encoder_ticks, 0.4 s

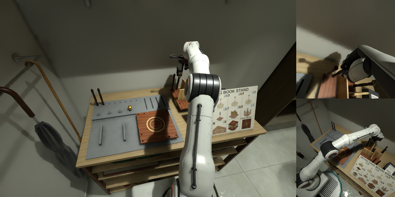R joints 22 44 55 -12 51 -16, 833 -278 1026, 0 0 -100, 94 -34 0, 3, tips 21 54 176, 34 78 178, 9 79 178, -14 61 79, -31 59 72. Torso joints 495. Base. Camera 25 139 1568, 72 -14 -67, -19 -98 0
2293,2550,2669,1909,2633,1870,3,21,54,176,34,78,178,9,79,178,-14,61,79,-31,59,72,495,0,0,2048

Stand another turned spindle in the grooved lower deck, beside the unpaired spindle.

2295,2542,2700,1919,2606,1874,0,22,63,173,32,72,176,8,75,176,-14,61,79,-31,59,72,495,0,0,2048
